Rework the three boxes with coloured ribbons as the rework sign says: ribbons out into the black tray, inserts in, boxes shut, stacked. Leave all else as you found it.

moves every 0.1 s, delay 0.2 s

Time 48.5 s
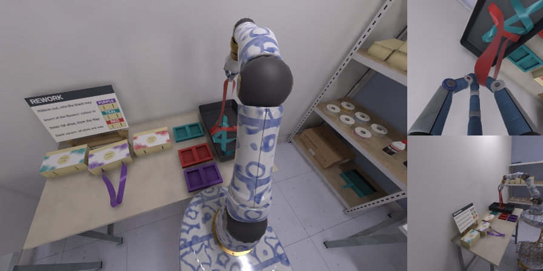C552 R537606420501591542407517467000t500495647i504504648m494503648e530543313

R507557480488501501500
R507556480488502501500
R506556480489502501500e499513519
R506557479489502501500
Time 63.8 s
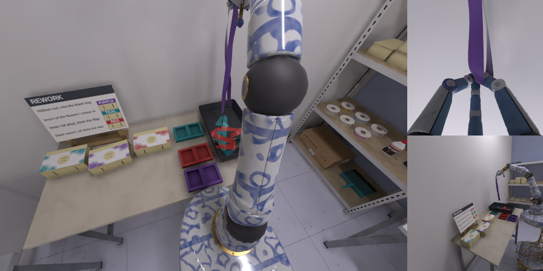C552 R534536432502550586417453529000t500495647i506503649m496504648e530539304

hold
hold
R500513500496500500500
R500529499491500500500
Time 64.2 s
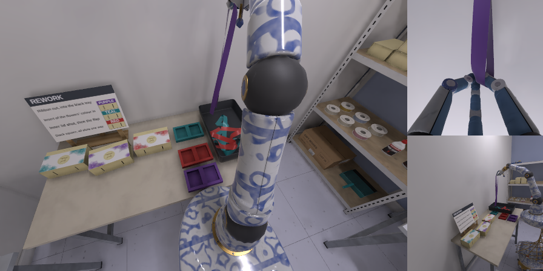C552 R534537432503550586417453530000t500495647i506503649m496504648e530539304

R500544500487500500500
R500554499484500500500
R501559498483500501500
R502560497482500501500
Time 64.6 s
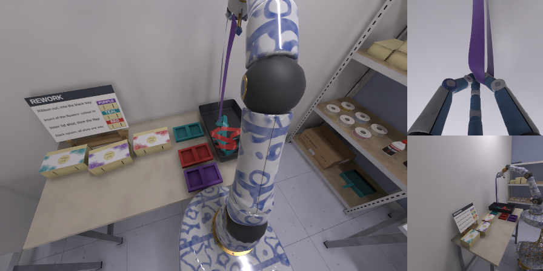C552 R534548432503560580417457535000t500495647i506503649m496504648e530540306

R502560494483500501500
R503560491484501500500
R504558487485501500500
R505558485486501501500
